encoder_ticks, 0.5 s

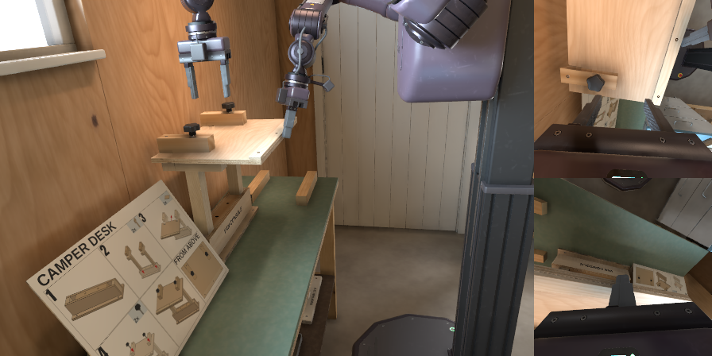R joints 112 26 -113 120 -54 -3 156, 417 1 328, 21 26 -94, -48 87 14, 0. L joints 130 15 -129 77 -73 43 -121, 562 130 467, 0 0 -100, -100 -6 0, 70. Torso joints 800. Base. Camera 166 986 609, 29 -88 -37, -96 -27 -9
3317,2343,759,3416,1434,2012,3817,0,3522,2216,584,2927,1213,2532,673,70,800,0,0,2048

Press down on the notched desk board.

3323,2339,751,3418,1440,2007,3824,0,3520,2214,582,2922,1213,2534,671,70,800,0,0,2048
